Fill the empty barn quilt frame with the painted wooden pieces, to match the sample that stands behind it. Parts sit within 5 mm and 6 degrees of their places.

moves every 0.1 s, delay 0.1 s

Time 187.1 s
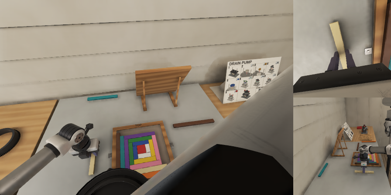C547 R430662299500600500598500517021e403579217

R500492500
R501485500
R509478503500500501500
R517474507
R528473511500500501500
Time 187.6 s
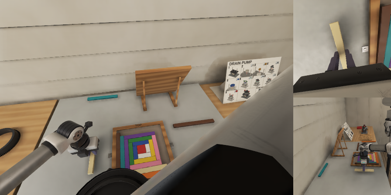C547 R432656300500600500598500518021e403575218

R536474515499500502500
R542480517499500502500e492495547
R545487518500500501500
R547493516500500501500
R548497514499500502500
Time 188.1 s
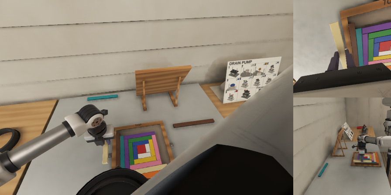C547 R452644308496600499598504518021e400570238

R549501511499501502500
R549504508500501502500e512507565
R549505505500500503500e518509567
R550506503499500503500
R550506500499500504500
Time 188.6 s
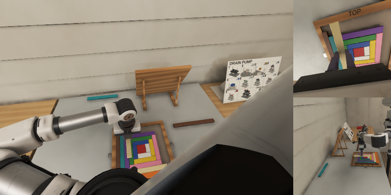C547 R478644313491600498598509517021e405571274

R549507499499500505500
R548507498499501505500
R548508498499501505500e551511558
R543507498499500505500e549513548
R536507498499500504500
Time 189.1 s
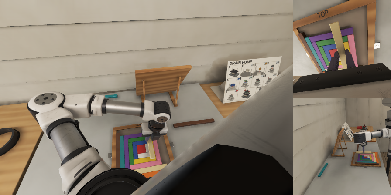C547 R505648313481598497597519516021e428575310

R528506498500500503500
R519503499500500502500
R510501500
hold
hold
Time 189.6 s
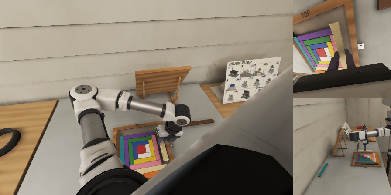C547 R519651313476597496596525516021e444579322

R500500500
R500501500
R500506501
R500511501
R500514500
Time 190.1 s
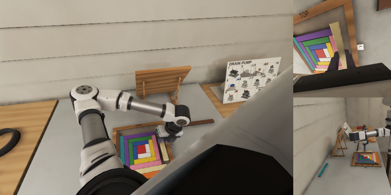C547 R519653313476597496596524516021e444580322

R499514499
R498511497
R497508495
R497505496
R498503498500500500510
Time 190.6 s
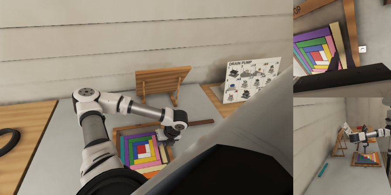C547 R518659311476597496596524516021e444583322

R500501499500500500509
hold
hold
R499500500
R497500500
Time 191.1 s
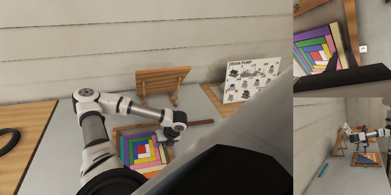C547 R518660311476597496596524516030e444583322

R495500499
R495500499
R496500499
hold
hold
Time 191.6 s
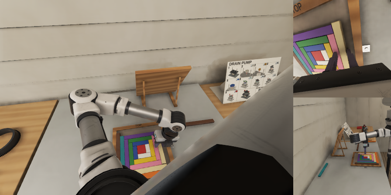C547 R515660311476597496596524516030e442583321

hold
R501500501
R502498501
R504491501
R503484502500499500540
R496479508501496499540
R488478515502491499540
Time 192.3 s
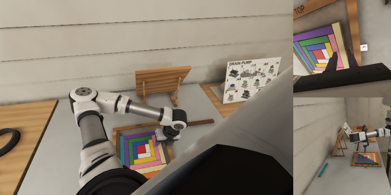C547 R517656311476597496596524517030e443581321

R476482524503486498540e471491479
R466488531504484498500e464494471
R462494534504484498500
R461496534504484498500
R461497534504483498500
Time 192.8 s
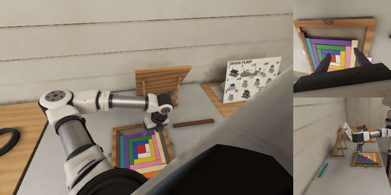C547 R503647325481598496589519541072e427575309

R461499534504483498500
R461500534503483498500
R461500534503483498500
R461500534503483498500
R460501534503483498500e491507487
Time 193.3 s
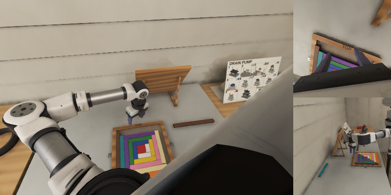C547 R481646343486599497572512568072e416574296

R461502533503484498500
R461502533503484498500
R461502534503483499500
R461502534503483498500
R462502534502483498500
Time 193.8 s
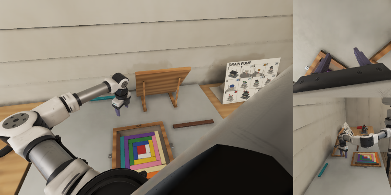C547 R459649362490600498547506588072e412579291

R461502534502483498500
R462503534502483498500
R462503534502483498500
R462504535502483498500e511510516
R463505534501484497500
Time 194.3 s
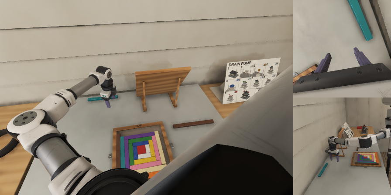C547 R438650380496600499516502599072e415581295

R467506530501486498500
R473505526501487499500
R480505520501490499500
R486505514501493499500
R493503508
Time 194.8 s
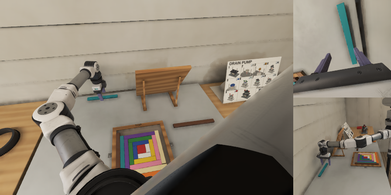C547 R421651395500600499490501600072e424584306

hold
hold
hold
R500510501
R500518502500499500500
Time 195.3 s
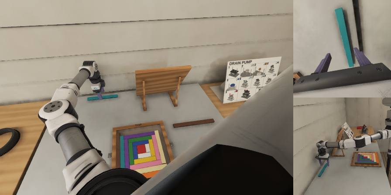C547 R419651397500600500487500599072e426584308

R500521502
R500517501
R500512500
R499507500
R500503500
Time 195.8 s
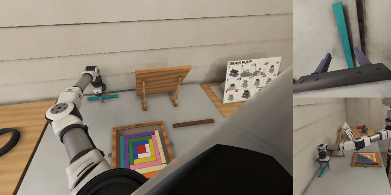C547 R419660398500600500487500599072e428589309

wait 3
R500500500500500500460
R500500500500500500460
R500500500500500500460
hold
R500500500500500500460
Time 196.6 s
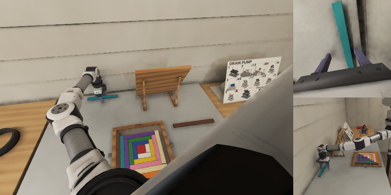C547 R419661398500600500487500599068e428589309

R500500500500500500460
R500500500500500500473
hold
hold
hold
R500496500
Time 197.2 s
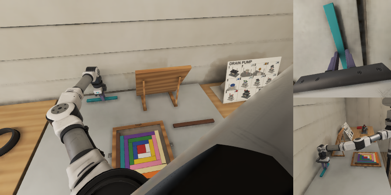C547 R419661398500600500487500599021e428589309

R500488500
R503480496
R509474488499500500500
R517472479
R524472471499500500500
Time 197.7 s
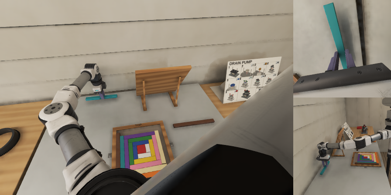C547 R421654395500600500487500599021e424585306

R529477465498499500500
R533483462497499499500
R535490461497500499500
R536495461497500499500
R537499462497500499500
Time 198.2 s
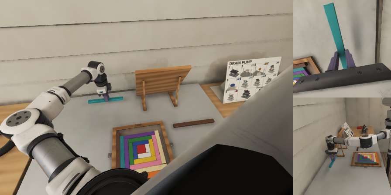C547 R437643377500600497486503599021e413578292

R539502463496500499500e493503488
R540505464495499499500e497505495
R542507466495499499500e499505498
R543507468494500499500
R544507469494500498500
